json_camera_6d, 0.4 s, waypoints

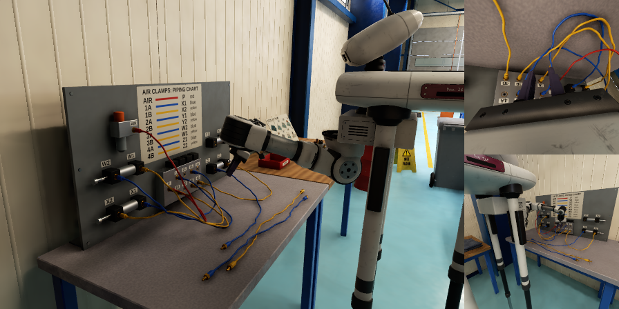R -13 77 1395, -52 85 13, 13 23 -96, 26. Base. Camera 1443, 1 -97 -24
{"arm": {"position": [-0.013, 0.077, 1.395], "rotation": [0.846, 0.479, 0.234, 0.134, 0.234, -0.963], "gripper": 0.026}, "base": [0.000, 0.000, 0.000]}

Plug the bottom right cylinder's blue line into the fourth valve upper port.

{"arm": {"position": [-0.003, 0.135, 1.256], "rotation": [0.757, 0.396, 0.520, 0.482, 0.200, -0.853], "gripper": 0.026}, "base": [0.000, 0.000, 0.000]}
